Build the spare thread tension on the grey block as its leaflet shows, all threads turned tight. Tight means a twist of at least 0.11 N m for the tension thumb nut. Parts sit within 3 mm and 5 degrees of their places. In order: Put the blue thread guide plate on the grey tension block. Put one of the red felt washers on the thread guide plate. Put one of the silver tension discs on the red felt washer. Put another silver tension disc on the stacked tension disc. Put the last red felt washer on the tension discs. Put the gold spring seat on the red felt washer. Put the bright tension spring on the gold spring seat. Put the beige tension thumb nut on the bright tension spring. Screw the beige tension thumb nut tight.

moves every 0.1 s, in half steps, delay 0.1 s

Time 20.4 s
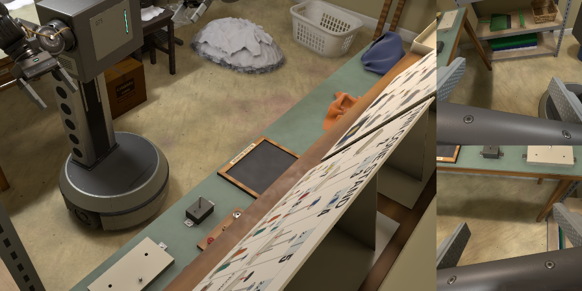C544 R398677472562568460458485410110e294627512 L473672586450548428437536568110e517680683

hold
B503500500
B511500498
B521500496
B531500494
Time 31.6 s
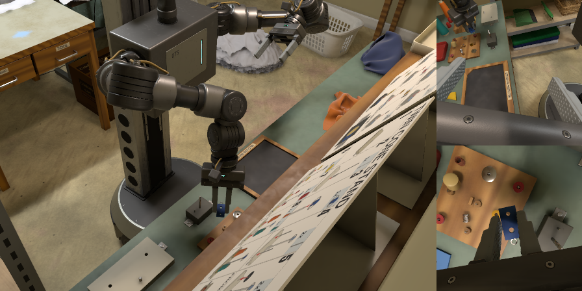C544 R509725418495593465401500513022e459633430 L545672529443548434444536575110e599680621

R463498526500538500500e507474519
R463498526500538500500e504480514
R464498528500538500500
R464500528500540500500
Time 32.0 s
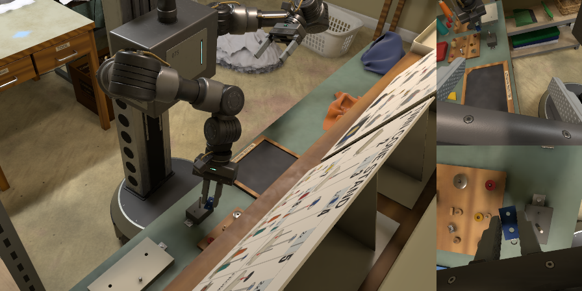C544 R501724424486594467409501541022e460630433 L545672529443548434444536575110e599680621

R467502525501536502500e503488510
R471504522502532501500e502482516
R478508518500524500500e503490510
R485510512500518500500e502502499
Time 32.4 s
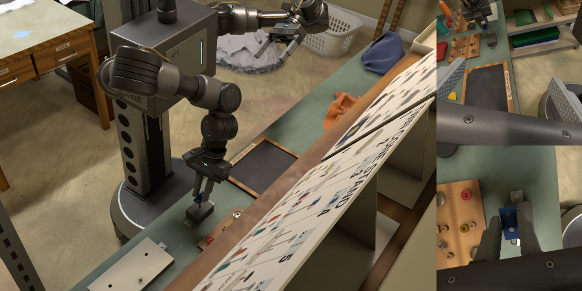C544 R495725429479593471420500561021e460628435 L545672529443548434444536575110e599680621

R491508506e503504497
R496504501502504499500e502502499
hold
R500498500500500500500
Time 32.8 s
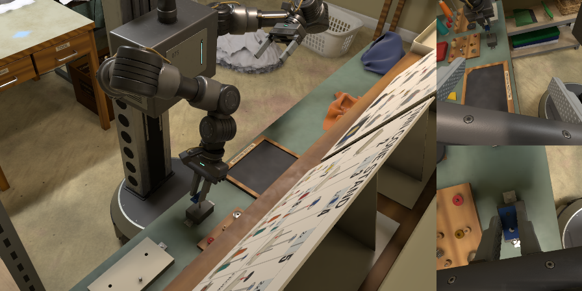C544 R494726430477594473423500564021e461628434 L545672529443548434444536575110e599680621

hold
hold
R500502500
R500504500
R498506501
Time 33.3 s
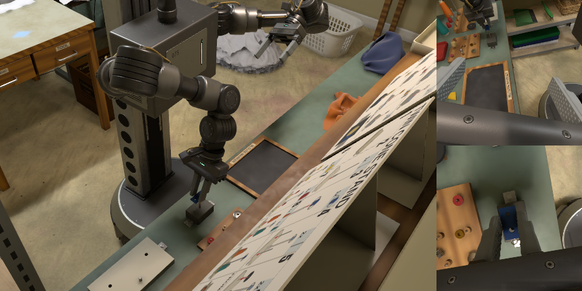C544 R494727430477594473423500564021e461628434 L545672529443548434444536575110e599680621

R498508501
R500512500
R500516500
R500526500
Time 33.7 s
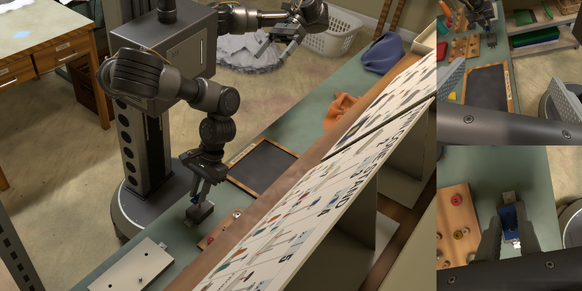C544 R494729430477594473423500564021e462630434 L545672529443548434444536575110e599680621

R500536500
R500538500
R500534500
R500526500
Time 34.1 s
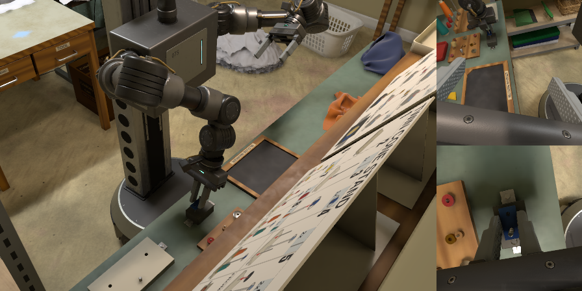C544 R494736430477594473423500564022e465635431 L545672529443548434444536575110e599680621

R500518500
R500512500
R500510500
R500506500
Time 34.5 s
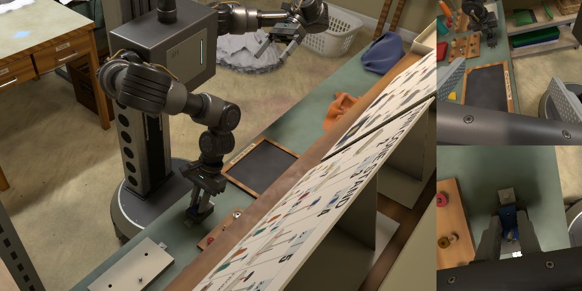C544 R494739430477594473423500564022e465636431 L545672529443548434444536575110e599680621

hold
hold
R500500500500500500510
R500500500500500500509
hold
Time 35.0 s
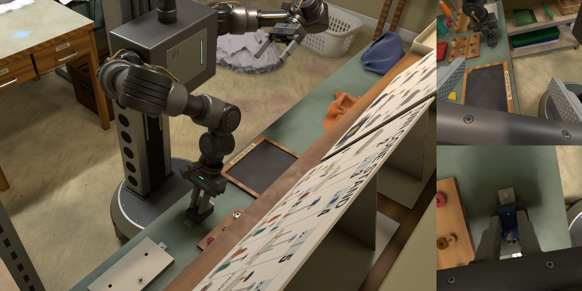C544 R494740430477594473423500564027e466637431 L545672529443548434444536575110e599680621

hold
R500494500
R500480500500496500500
R502462499500488500500
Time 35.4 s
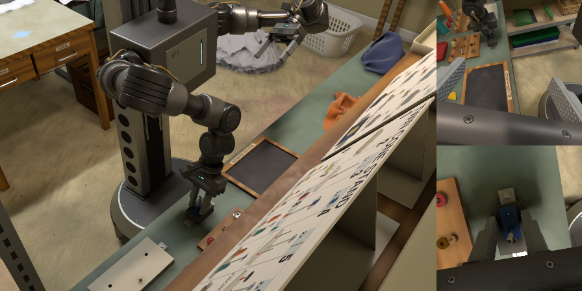C544 R494738430478594473423500563031e465636431 L545672529443548434444536575110e599680621

R501448498500474500500
R505442497498466501500e472456518
R511444495498462501500e474456519
R526456489500462500500
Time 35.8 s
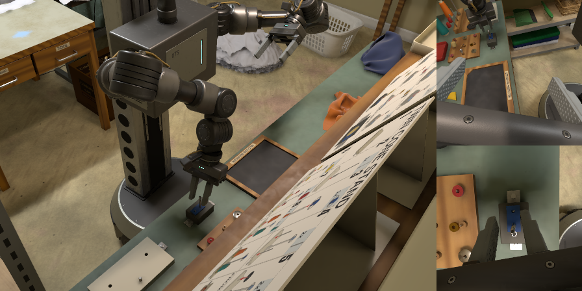C544 R495728429483593468412500548031e461630433 L545672529443548434444536575110e599680621

R545478482500462500500
R555496475498462501500
R559504474498462501500
R560504476500462500500
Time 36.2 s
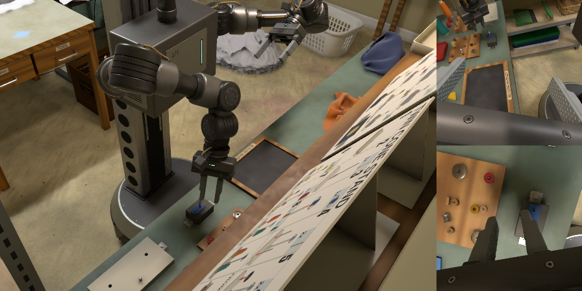C544 R506724424493593464402500519031e461627435 L545672529443548434444536575110e599680621

R560504478500462500500
R560504478498462499500e514522490
R560504478498462499500e511526489
R560504476500462500500
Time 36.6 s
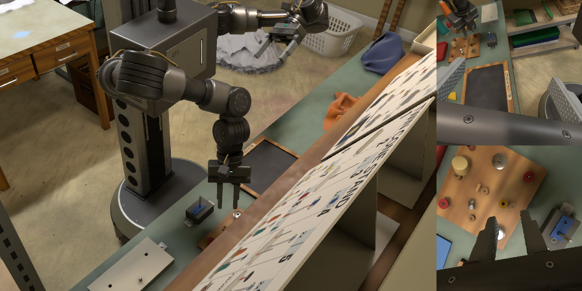C544 R518725419503593463400500491031e464632433 L545672529443548434444536575110e599680621

R558504476500462500500e509528487
R558504478499462498500e510532483
R558506478499462498500e509530485
R560506478499462498500e511532487
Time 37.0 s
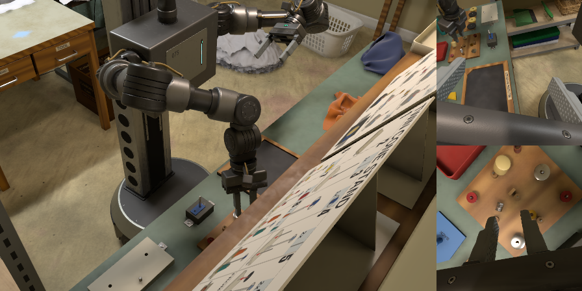C544 R531726415513593466407500464031e467637431 L545672529443548434444536575110e599680621

R558506478498462499500e511532489
R558506478498462499500e514532490
R558510478499462498500e516536490
R551522482499462498500e511536489
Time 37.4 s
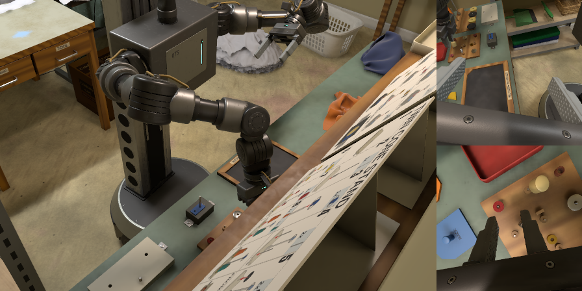C544 R543728410522593470420500440031e470644429 L545672529443548434444536575110e599680621

R538538488499462498500
R523544494499468498500
R510538499499480498500
R502524501499490498500
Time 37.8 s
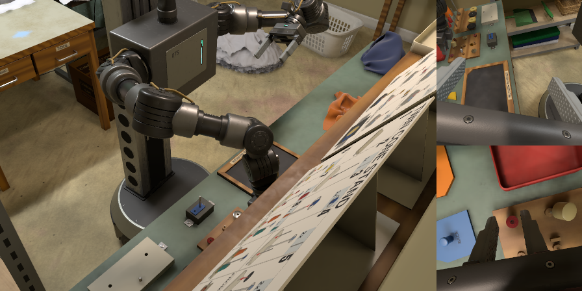C544 R549736408528593475435500424031e471651426 L545672529443548434444536575110e599680621

R501510502
R498502501500498500500
hold
hold
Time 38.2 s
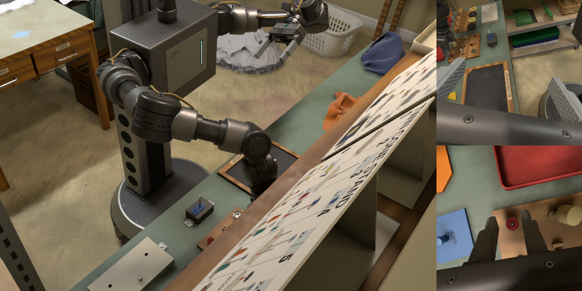C544 R549737408529592476437500423031e471652426 L545672529443548434444536575110e599680621

R498512501
R498522501
R498526501
R500520500
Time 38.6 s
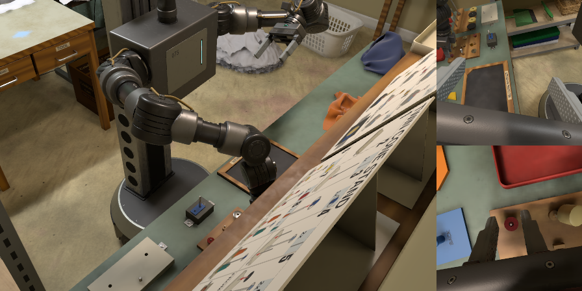C544 R549741408529592476436500423031e471654425 L545672529443548434444536575110e599680621

R500512500
hold
hold
R500500500500500500485
hold
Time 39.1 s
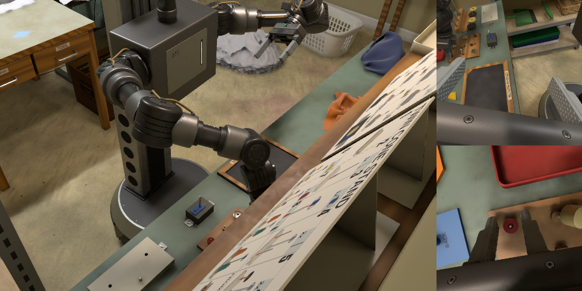C544 R549742408529592476436500423031e471655425 L545672529443548434444536575110e599680621

hold
hold
R498496501
R498486501
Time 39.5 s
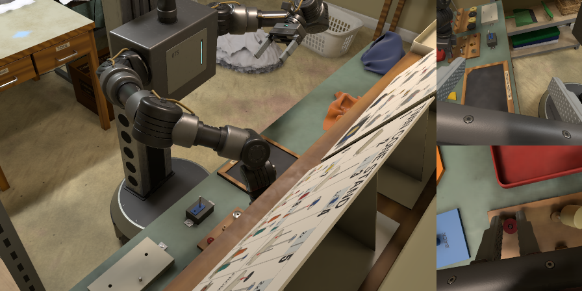C544 R549742408529592476436500423020e471655425 L545672529443548434444536575110e599680621

R500470500500500500494
R499450502500496500500
R493434506500492500500
R467430515500488500500
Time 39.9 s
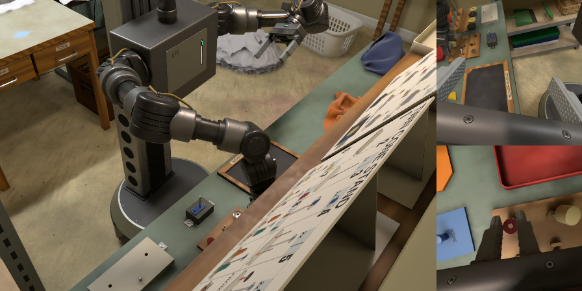C544 R548733409530592477439500421019e469650426 L545672529443548434444536575110e599680621

R439440527500486500500
R417466536501484502500e417468483
R405486541501484502500e408478481
R400498545502484501500e406492479
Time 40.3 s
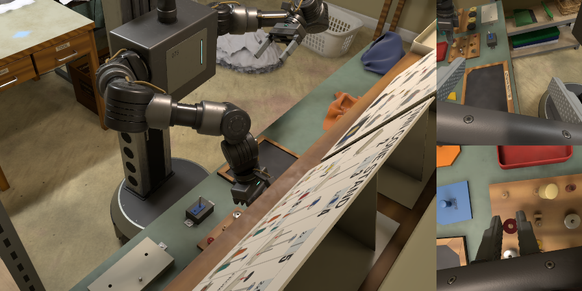C544 R532724416533592479448499415019e452643422 L545672529443548434444536575110e599680621

R400502545502484501500e404502480
R400502545501482502500
R402500544501484502500e408526481
R413500539501486502500
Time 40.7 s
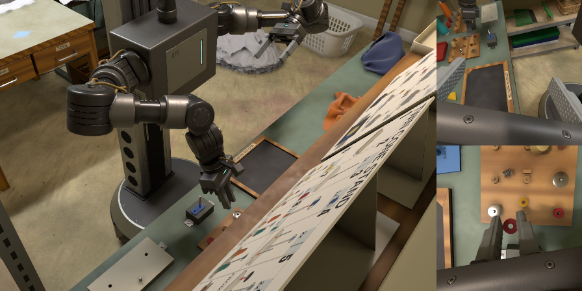C544 R512724425535592484458500409019e432645419 L545672529442548434444536575110e599680621

R426502532502488501500
R446502524500490500500
R463504518500494500500
R478510512501496502500
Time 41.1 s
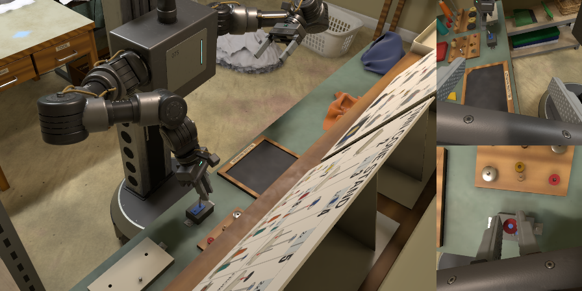C544 R500725431536592486465500406019e421649418 L545672529443548434444536575110e599680621

R486514508
hold
hold
hold
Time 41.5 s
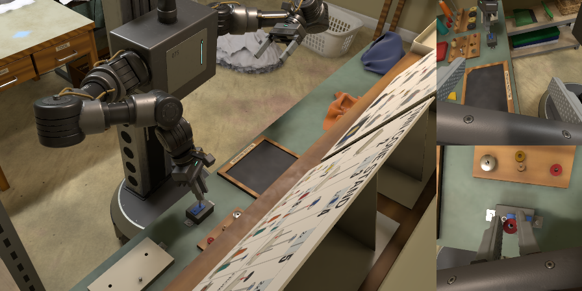C544 R498726432535593487466500406019e420650417 L545672529443548434444536575110e599680621

R500502500
R500504500
R499506498
R500508500
R500512500
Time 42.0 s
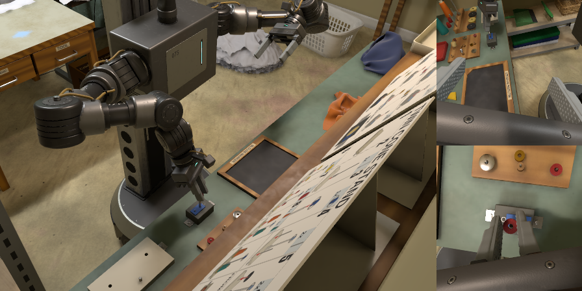C544 R498728432535593487466500406019e420651417 L545672529443548434444536575110e599680621

R500516500
R500528500
R500536500
R500538500
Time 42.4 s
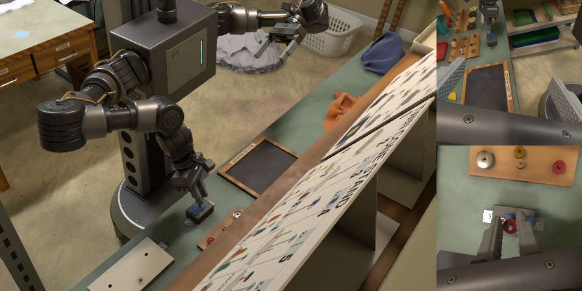C544 R498733432535593487466500406019e421654416 L545672529443548434444536575110e599680621

R500534500
R500526500e505510497
R500518500e501504498
Re500500500
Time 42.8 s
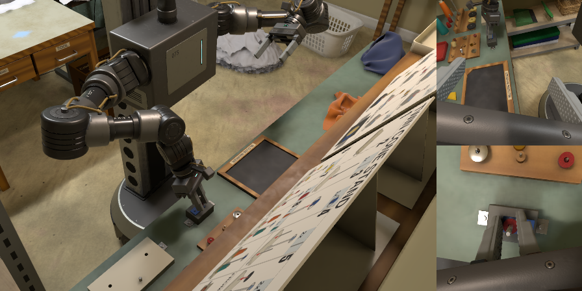C544 R498739432535593487466500406019e422656415 L545672529443548434444536575110e599680621

hold
hold
hold
R500502500500500500519
hold
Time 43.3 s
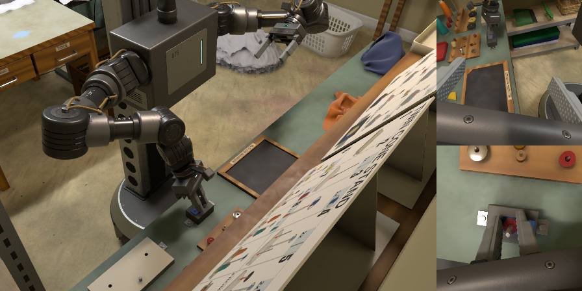C544 R498739432535593487466500406019e422656415 L545672529443548434444536575110e599680621

hold
hold
R500498500
R500488500
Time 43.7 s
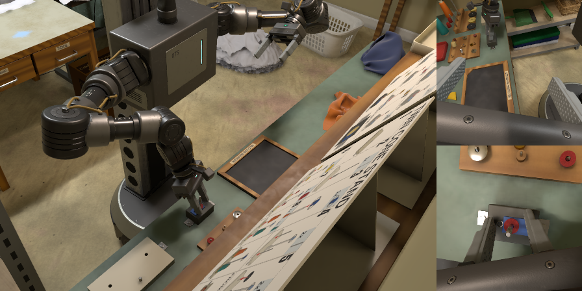C544 R498739432535593487466500406038e422656415 L545672529443548434444536575110e599680621

R500472500500502500500
R500452500500508500500
R504436499501512502500
R526442495501516504500
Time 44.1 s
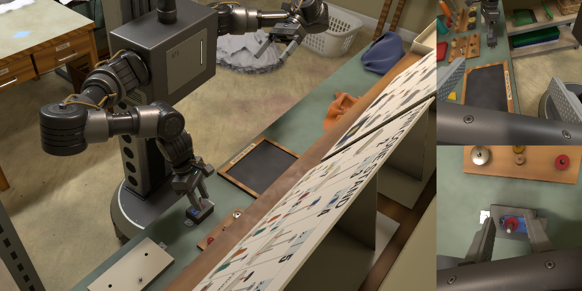C544 R498732432535593486462500407038e421651417 L545672529443548434444536575110e599680621

R554460492501520504500
R580488489503522503500e593462515
R592508488503520503500
R590518489501520504500
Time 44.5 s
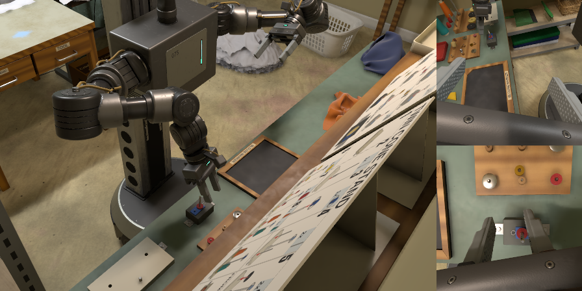C544 R510725430530594483450500414038e439643420 L545672529443548434444536575110e599680621

R576526490501518502500
R554536494500516500500
R532546496500514500500
R514544496
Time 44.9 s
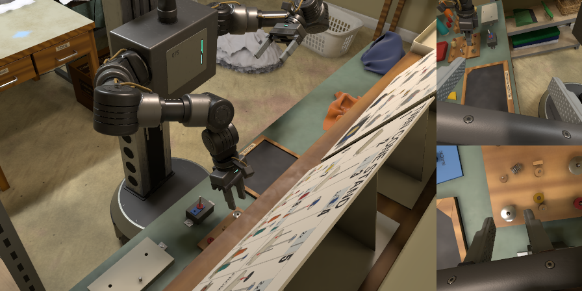C544 R525732428526595480439500421038e454646422 L545672529443548434444536575110e599680621

R503534497500504500500
R500518500
hold
hold
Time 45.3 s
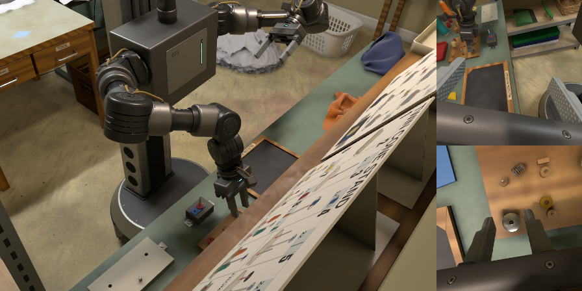C544 R526738427525595479437500423038e456649421 L545672529443548434444536575110e599680621

hold
hold
R498510501
R498520501
R498526501e506510498
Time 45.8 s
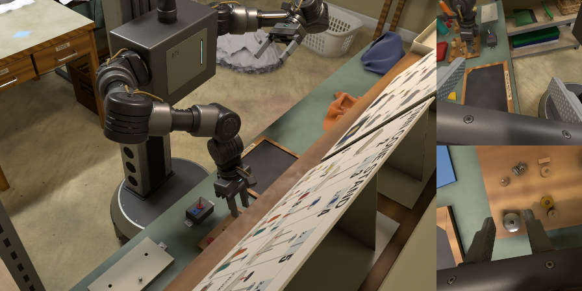C544 R525739428525595479437500422038e456650421 L545672529443548434444536575110e599680621

R499522498
R500512500
R500504500502502499500
hold
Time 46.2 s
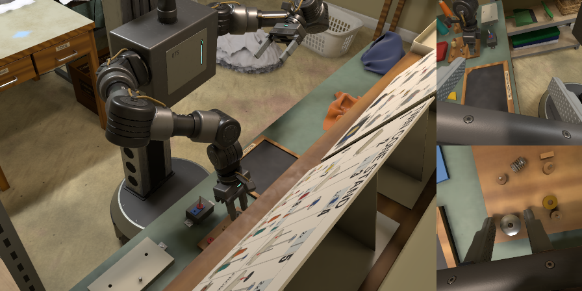C544 R525743428525595479437500423038e457651420 L545672529443548434444536575110e599680621

R498500501500500500500
hold
hold
R500500500500500500485
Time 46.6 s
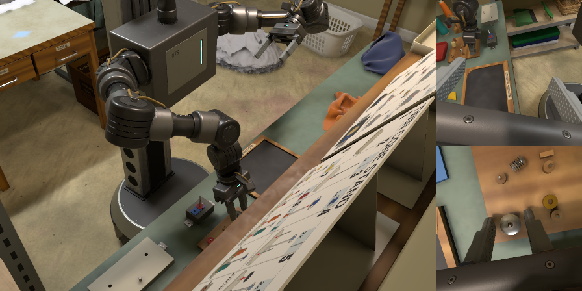C544 R525743428525595480437500423038e457651420 L545672529443548434444536575110e599680621

hold
hold
hold
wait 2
R500492500500500500494
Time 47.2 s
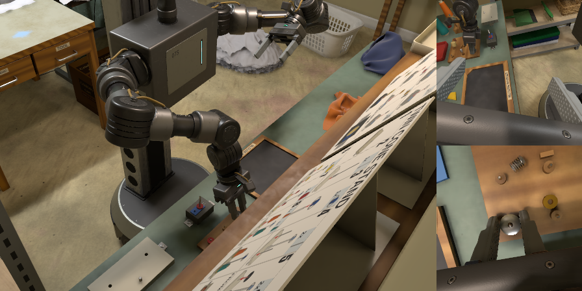C544 R525743428525595480437500423027e457651420 L545672529443548434444536575110e599680621

R500482500
R500466500500504500500
R498448501500510500500
R486436502500516500500
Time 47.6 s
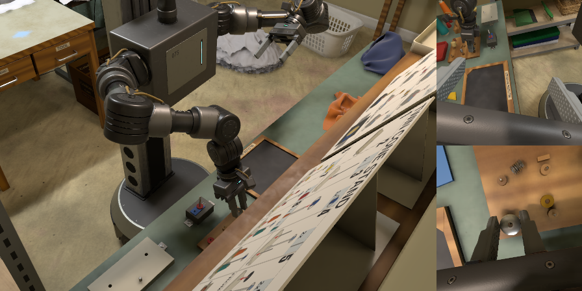C544 R525736428524595479434500425027e456648421 L545672529443548434444536575110e599680621

R464430503500524500500
R436444507501528502500e459456509
R415470508501530502500e451470503
R409490509500528500500e445484496
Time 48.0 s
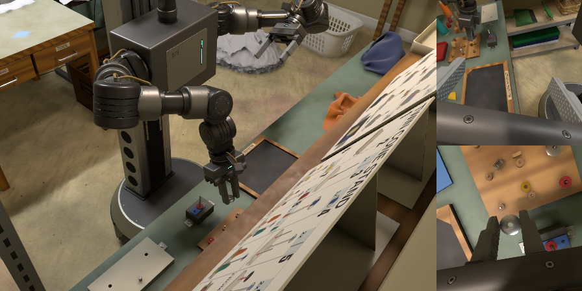C544 R514725429520595475421500438027e448640423 L545672529443548434444536575110e599680621

R418498509500524500500
R436500507501518502500
R456504505501514502500e478492502
R472508503501510502500e489488505
